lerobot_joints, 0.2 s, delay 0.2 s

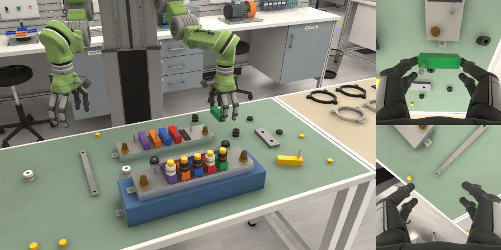R joints 2 -25 82 54 56 -143 84, 467 -217 165, 0 -2 -100, 87 -50 0, 93, tips 18 -55 146, 18 55 146, -18 54 146, -18 -54 147. L joints 17 -35 86 49 43 -124 38, 432 303 106, 0 0 -100, -98 -19 0, 75, tips 18 47 146, 18 -45 147, -18 -54 147, -18 54 147. Torso joints 771. Base. Camera 1433 -18 680, -84 16 -52, 19 98 0
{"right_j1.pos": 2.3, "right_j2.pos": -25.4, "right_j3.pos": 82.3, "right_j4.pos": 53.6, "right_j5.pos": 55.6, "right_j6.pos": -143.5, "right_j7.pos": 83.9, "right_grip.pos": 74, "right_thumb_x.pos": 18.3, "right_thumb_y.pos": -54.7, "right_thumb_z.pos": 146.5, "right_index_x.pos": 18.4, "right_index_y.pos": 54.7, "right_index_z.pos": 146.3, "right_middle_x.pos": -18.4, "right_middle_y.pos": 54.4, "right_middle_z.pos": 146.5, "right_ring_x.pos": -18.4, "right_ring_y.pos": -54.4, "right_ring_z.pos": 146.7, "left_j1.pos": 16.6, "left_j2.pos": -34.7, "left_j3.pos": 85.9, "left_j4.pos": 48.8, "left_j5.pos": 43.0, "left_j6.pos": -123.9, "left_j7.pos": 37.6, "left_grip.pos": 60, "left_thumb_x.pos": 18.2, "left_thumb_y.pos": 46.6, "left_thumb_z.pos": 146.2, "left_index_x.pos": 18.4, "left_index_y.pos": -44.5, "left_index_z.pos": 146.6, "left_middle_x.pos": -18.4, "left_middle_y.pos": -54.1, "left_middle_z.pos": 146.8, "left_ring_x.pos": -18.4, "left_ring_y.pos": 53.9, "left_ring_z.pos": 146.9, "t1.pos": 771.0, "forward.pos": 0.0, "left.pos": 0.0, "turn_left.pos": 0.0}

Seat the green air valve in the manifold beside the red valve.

{"right_j1.pos": 2.3, "right_j2.pos": -25.5, "right_j3.pos": 82.3, "right_j4.pos": 53.6, "right_j5.pos": 55.7, "right_j6.pos": -143.5, "right_j7.pos": 83.9, "right_grip.pos": 74, "right_thumb_x.pos": 18.3, "right_thumb_y.pos": -54.4, "right_thumb_z.pos": 146.5, "right_index_x.pos": 18.4, "right_index_y.pos": 54.8, "right_index_z.pos": 146.3, "right_middle_x.pos": -18.4, "right_middle_y.pos": 54.7, "right_middle_z.pos": 146.4, "right_ring_x.pos": -18.4, "right_ring_y.pos": -54.7, "right_ring_z.pos": 146.6, "left_j1.pos": 1.2, "left_j2.pos": -37.9, "left_j3.pos": 91.8, "left_j4.pos": 46.4, "left_j5.pos": 43.9, "left_j6.pos": -124.6, "left_j7.pos": 53.5, "left_grip.pos": 48, "left_thumb_x.pos": 18.6, "left_thumb_y.pos": 37.3, "left_thumb_z.pos": 145.9, "left_index_x.pos": 18.4, "left_index_y.pos": -31.4, "left_index_z.pos": 146.0, "left_middle_x.pos": -18.4, "left_middle_y.pos": -54.1, "left_middle_z.pos": 146.8, "left_ring_x.pos": -18.4, "left_ring_y.pos": 54.2, "left_ring_z.pos": 146.9, "t1.pos": 770.9, "forward.pos": -0.1, "left.pos": 0.1, "turn_left.pos": 0.0}
